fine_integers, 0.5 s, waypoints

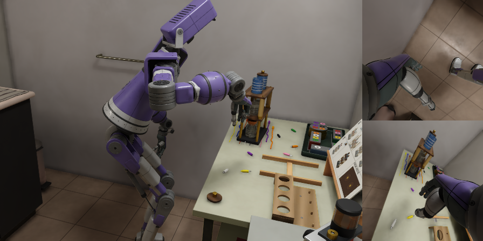R 382 -299 1002, 1 2 -100, 64 77 2, 41, tips 15 19 124, 24 74 125, 6 75 125, -10 40 66. L 17 366 485, -53 -61 -59, -30 -52 80, 96, tips 15 12 123, 21 -106 124, 4 -106 125, -13 -107 122. Base. Camera 71 -1608 1512, 5 93 -37, 100 -3 5
38166,-29858,100201,-10734,-29484,-396,4056,1504,1905,12445,2392,7437,12503,641,7484,12514,-990,4014,6565,1704,36552,48497,21445,-6677,-4584,9600,1503,1201,12308,2110,-10568,12423,396,-10622,12529,-1254,-10690,12155,0,0,0

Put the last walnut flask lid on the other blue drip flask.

30105,-46583,92486,-9442,-29937,-58,4069,1481,1912,12447,2389,7441,12501,637,7446,12510,-989,4014,6575,1711,36550,48495,21445,-6679,-4592,9600,1503,1200,12308,2110,-10567,12423,397,-10621,12530,-1254,-10690,12154,10,1,-1
